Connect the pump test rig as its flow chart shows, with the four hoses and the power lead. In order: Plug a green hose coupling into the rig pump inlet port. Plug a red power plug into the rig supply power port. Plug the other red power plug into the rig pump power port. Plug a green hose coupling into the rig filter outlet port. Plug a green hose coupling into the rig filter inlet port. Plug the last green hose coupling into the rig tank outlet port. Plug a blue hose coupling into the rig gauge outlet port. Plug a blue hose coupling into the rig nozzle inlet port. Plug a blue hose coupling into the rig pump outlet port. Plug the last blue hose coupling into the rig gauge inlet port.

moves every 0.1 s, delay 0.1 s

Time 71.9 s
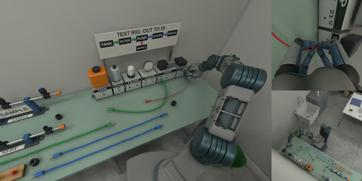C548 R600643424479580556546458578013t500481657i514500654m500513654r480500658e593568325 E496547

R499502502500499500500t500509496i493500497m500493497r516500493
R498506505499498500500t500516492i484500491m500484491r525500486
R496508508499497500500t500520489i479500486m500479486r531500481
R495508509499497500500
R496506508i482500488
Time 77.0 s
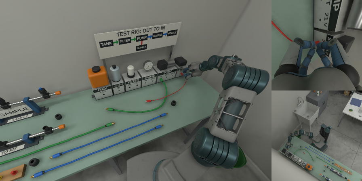C548 R595636422475578558536452580014t500481656i515500654m500514654r478500657e593566321 E496547

R463479469495482486500t500496501i509500503m500509503
R453484467494480483500t500496501i508500503m500508503r498500500
R448491465493478482500t500497501
R447495464492477482500t500497500i504500501m500505501r498500500
R449499464492475487500t500498500
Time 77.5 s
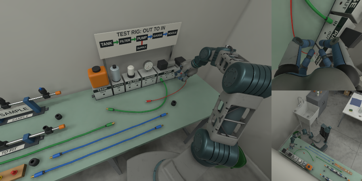C548 R573630405481589542494456590029t500476657i524500657m500524657r476500657e578555309 E496547

R450500465493474493500t500498500i503500500m500503500r498500500
R453502467493473500500
R454504469492471504500t500498500i502500500m500502500r498500500
R456512470491471507500
R458519471491471507500t500498500i502500500m500502500r498500500e502509522
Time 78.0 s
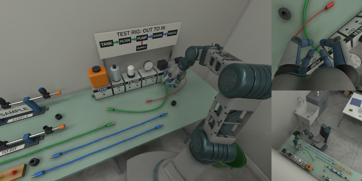C548 R548632387467593518450466580035t500473657i527500657m500527657r473500657e574554308 E496547

R462525474492473507500
R468527478493475507500
R476522485495482505500
R486513491497489503500
R493505494498495502500
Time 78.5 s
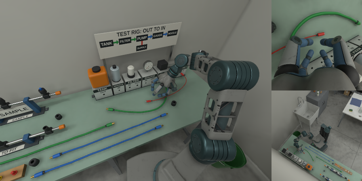C548 R533644376456589493426468559038t500472657i528500657m500528657r472500657e573559319 E496547

R498502498
hold
hold
hold
R496502498500500503500
R491505494499500507500
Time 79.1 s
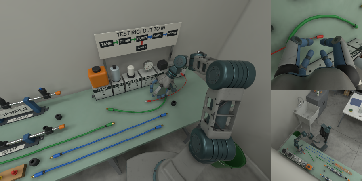C548 R532644376455589493426468559038t500472657i528500657m500528657r472500657e573560320 E496547

R487508491498499511500
R486510490497500513500
R487511491498500511500
R489511494499500507500
R491512496
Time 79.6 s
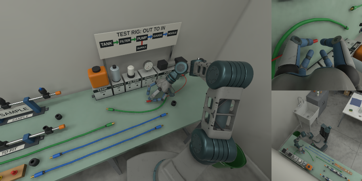C548 R525649371439579490433456560038t500472657i528500657m500528657r472500657e575563323 E496547

R494512498
R496509498
R497506499t500504500i496500500m500496500r505500500
R500505500
R502504501t500509500i490500500m500491500r510500500
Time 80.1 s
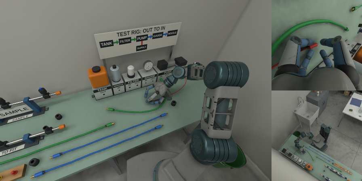C548 R522653370438578489433456560034t500474657i527500657m500527657r475500657e575564325 E496547

R503503501t500501500i497500499m500498499r502500499
R503503501t500504499i491500497m500491497r508500497
Rt500506496i488500494m500488494r512500494
Rt500507497i488500494m500488494r513500494
Rt500507497i492500496m500491496
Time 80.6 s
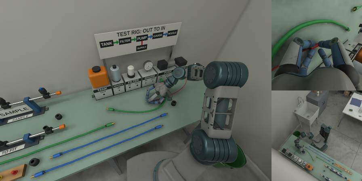C548 R523655370438578489433456560014t500481655i514500653m500514653r482500656e575564325 E496547

Rt500505498i498500499m500497499r509500496
Rt500506498i497500499m500497499r511500495
hold
hold
R501496500t500506497
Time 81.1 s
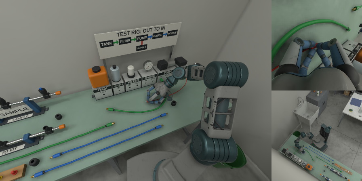C548 R524654371439578489433456560011t500481656i511500652m500511652r482500656e575564325 E496547

R502491499
R505486494500497500500t500506498i499500500m500498500r510500496
R509484489500493500500t500503499i503500502m500503502r505500498
R514488484500489501500t500502499i504500502m500504502r504500498
R518495480500487501500t500503499i502500501m500502501r505500498
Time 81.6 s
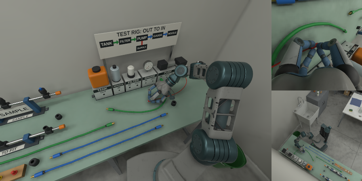C548 R527649367439578485429456555014t500480656i512500653m500513653r482500656e577563322 E496547

R520499478499486500500t500505498i499500500m500499500r507500497
R518501478499486500500t500504499i501500500m500500501r505500498
R514505484500489500500t500505498i499500499m500499499r507500497
R509508490500493500500t500506498i498500499m500498499r508500497
R503509495t500503499i501500501m500501500r504500498
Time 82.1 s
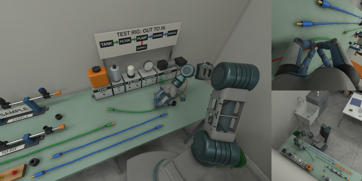C548 R536650356444578472419455538014t500480657i513500653m500513654r482500656e580564322 E496547

R501509498m500502501
R500507500
R500505501
Rt500504498r505500498
R499503500t500505498i498500499m500498499r506500497
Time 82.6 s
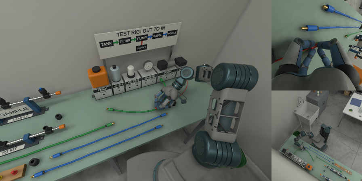C548 R536653356444578471419455537015t500480657i514500655m500515654r483500656e581564323 E496547

Ri497500498m500497498r508500496
Rt500506497i496500497m500495497r509500496
Rt500507497i495500498m500495498r510500496
Rt500509496i495500498m500495498r511500495
R500500500
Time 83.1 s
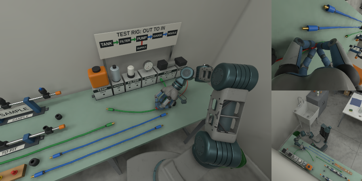C548 R537653356444578472419456538012t500480656i511500653m500511653r484500655e581564322 E496547

Ri496500498
Rt500508496
hold
R500500500
hold
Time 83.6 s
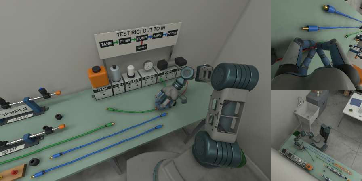C548 R537652356444578471419456537011t500481656i511500653m500511653r484500655e581564322 E496547

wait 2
R500500500
hold
Ri497500498m500497498
Ri498500498m500498498
Ri497500498m500497498
Rt500508497i498500499m500498499r510500496
Rt500504498i503500501m500503501r505500498
R499501500t500500501i509500504m500509504r498500501
R497501500t500498501i511500505m500510505r495500502
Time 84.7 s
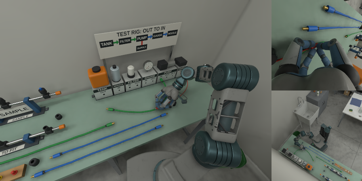C548 R537652356444578471419455538014t500480657i513500653m500513653r483500656e581564322 E496547

R496501500m500508504r495500502
R496502500i504500502r495500502
hold
Rr498500501
hold
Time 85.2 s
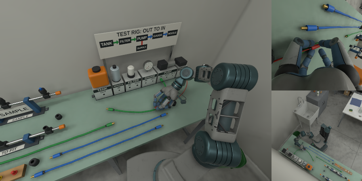C548 R536653356444578471419456538025t500478657i522500658m500522657r477500658e581564322 E496547

hold
Rr501500499
Rt500505500i495500500m500495500r507500499
R501499500
Rt500501500i495500500m500495500r501500500
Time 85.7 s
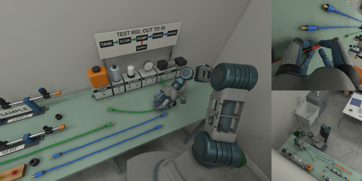C548 R536653356444578471419456538021t500480658i520500658m500520658r479500658e581564322 E496547

Rt500499499i494500500m500495500r500500499
Ri495500500m500495500
Rt500503499i498500499m500498499r505500498
Rt500507498i494500496m500494496r510500496
Rt500510496i489500493m500490493r516500493
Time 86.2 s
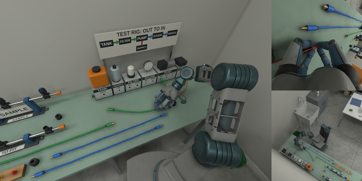C548 R536653356444578471419455538014t500480658i513500657m500513656r480500658e581564322 E496547

Rt500511495i488500493m500488493r517500492
hold
hold
R500494501
R501486502500501500500
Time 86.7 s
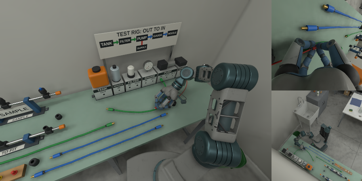C548 R536652356444578471419456538010t500481657i510500655m500510654r481500657e581564322 E496547

R505478505501505498500
R509473508502510496500
R513471513503518495500
R516472518504525493500
R520475521505528492500
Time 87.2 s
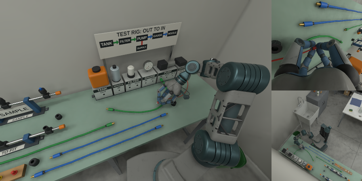C548 R542638362446583489427460556010t500481657i510500655m500510654r481500657e580557311 E496547

R521479522506528492500
R523484524506528491500
R524488527505528491500
R525493528505528492500
R526497530505529494500
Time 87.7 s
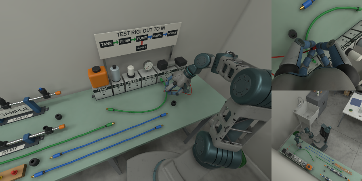C548 R553631375460590519455462581010t500481657i510500655m500510654r481500657e577552296 E496547

R528499532504528499500
R530501534504528504500
R532504535504528508500
R532506534504528511500
R530509533504527512500
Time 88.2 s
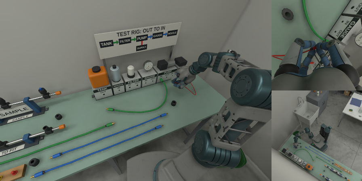C548 R571631395472585545508456589010t500481657i510500655m500510654r481500657e579553300 E496547

R528512533505526512500
R522515531504523510500e510508518
R515518529503518508500
R505520526502510504500
R497520523
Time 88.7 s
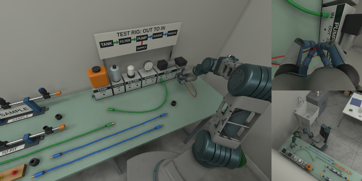C548 R582638410477578558545456577010t500481657i510500655m500510654r481500657e583557311 E496547

R494515517
R497509511
R498504505
hold
hold
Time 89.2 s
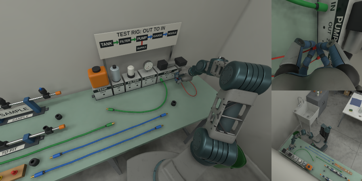C548 R580644417478578559546455577010t500481657i510500655m500510654r481500657e583560317 E496547

Rr515499493
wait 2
R499502501500501501500t500520489i477500484m500477485r529499482
R498505503501502501500t500532477i461500465m500462466r546499463
R497508506501502501500t500538469i455500451m500455452r553499448
R496508508501502500500
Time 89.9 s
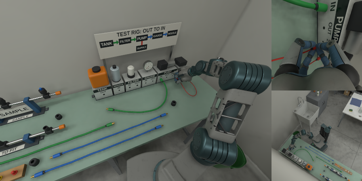C548 R579645417478577560548455576006t500483656i508500654m500509654r482500657e583560318 E496547

R498506507t500536471r552499447
R498503505500501500500r552499447
R499500503
hold
hold
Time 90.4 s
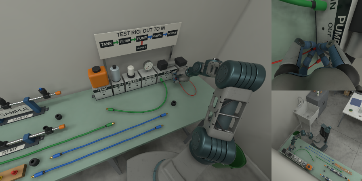C548 R578647420479577560549455574005t500484655i508500654m500508653r482500657e582561320 E496547

hold
R500500500502499501500
R500500499505498502500
R500501498508497503500
R500501499511497504500
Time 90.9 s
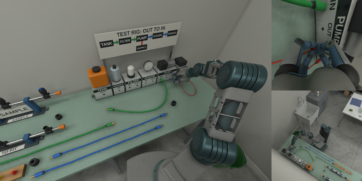C548 R578647420475571566548450572005t500484655i508500654m500508653r482500657e584562319 E496547

R501501499510497504500
R501500499507498503500
hold
hold
hold
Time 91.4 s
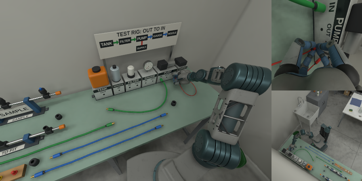C548 R578647420471564571549446569005t500484655i508500654m500508653r482500657e587563319 E496547

R500500501
R499500503
R498500504
R498500505
R499500504
R499500504
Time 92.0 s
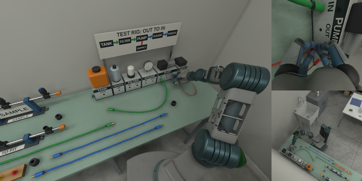C548 R578647422471564571549446568005t500484655i507500653m500508653r482500657e587564320 E496547

Rt500535473r553500446
hold
hold
hold
R499500500
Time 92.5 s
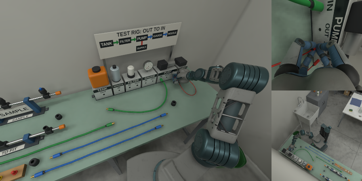C548 R577647423471564571549446568005t500485655i507500653m500508653r482500657e587564321 E496547

hold
R498500500
hold
Rt500534474i457500453r553500445
hold
hold
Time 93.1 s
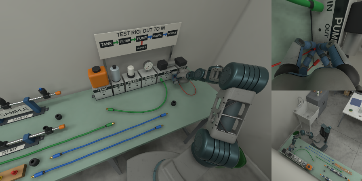C548 R577647423471564571549446568005t500485655i507500653m500509654r482500657e587564321 E496547

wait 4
R498500501
R497500503
R496500505
R495500507
R494500508t500533475r553501444
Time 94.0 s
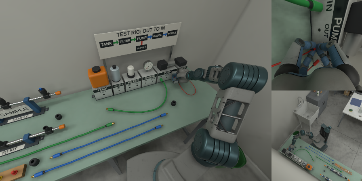C547 R577647424471564571549446568005t500485655i507500653m500509654r482500657e586564322 E496547

R493500508501499500500
R493500510
R491500511t500535472r553500446
hold
hold
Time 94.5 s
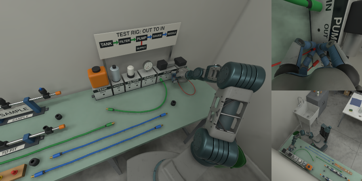C547 R576647425472564571549446569005t500485655i507500653m500509654r482500657e585564323 E496547

R494500508t500532477i461500462m500459460r550500454
R496500505t500527482i466500470m500464469r545500463
R497500502t500523486i472500477m500470476r539500471
R498500501t500518490i478500484m500476483r533500478
R499500501t500513494i485500491m500483490r525500486
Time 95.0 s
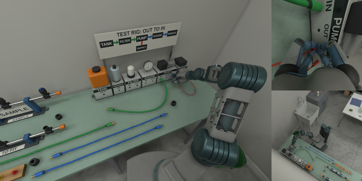C548 R577647424471564571549445568006t500484655i507500653m500509654r481500657e586564321 E496547

R499500501t500507497i493500496m500491495r517500491
R499500500t500504499i498500500m500497499r511500495
R500500499t500503499i499500500m500498499r508500497
R502500498t500501499i499500499m500498499r503500499
R503499495t500500499i499500498m500499499r500500499
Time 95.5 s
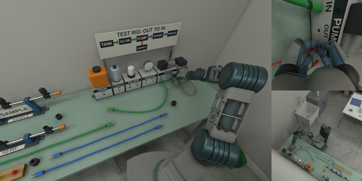C548 R577647423471563572548445568010t500483656i510500655m500512656r479500658e587564321 E496547

R504495491t500498499i501500499m500501499r498500499
R505488487i501500499m500501499
R503480483
R498475480499499499500t500498501i508500502m500507501
R482473476496495495500t500497502i509500503m500508502
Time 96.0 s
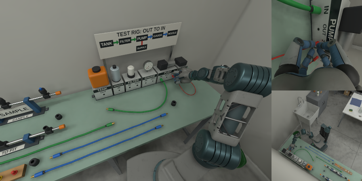C548 R578639416471564571548445569015t500481656i513500654m500515655r477500657e586559312 E496547

R464475472494492492500t500496502i510500503m500508502r499500500
R450480470492491490500i507500502m500505501
R444487469491490488500t500497500i506500501m500505501r498500500
R441493469491488487500e478493478
R440496469490488487500t500497500i504500500m500503500r498500500
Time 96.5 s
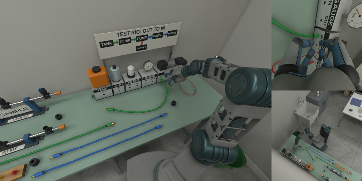C548 R553631399473578557524448582029t500476657i524500657m500524657r475500658e573552297 E496547

R440497468490488487500m500502500
R439499469491488488500t500497500i503500500m500503500r498500500
R440500469492487491500r498500500
R441500468493486494500t500498500i502500500m500503500r497500500
R441500469495485498500
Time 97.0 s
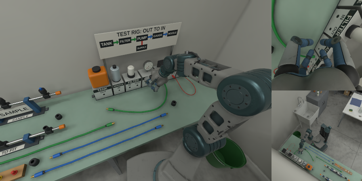C548 R521630382478589539495459591037t500472657i528500657m500528657r472500658e565551294 E496547

R441500469496484502500t500498500i502500500m500502500r497500500
R442501469496483504500
R443504468495482505500t500497500i503500500m500502500r498500500
R443510469495482504500t500498500i502500500
R445515471496483504500t500498500i502500500m500502500r498500500
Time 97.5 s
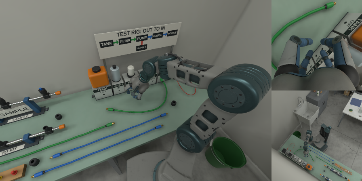C548 R490632365463590523469465588043t500469657i531500657m500530657r469500658e559551299 E496547

R451523474496485504500
R459527478497487504500
R473522485498491503500
R485514492498494502500
R494506497
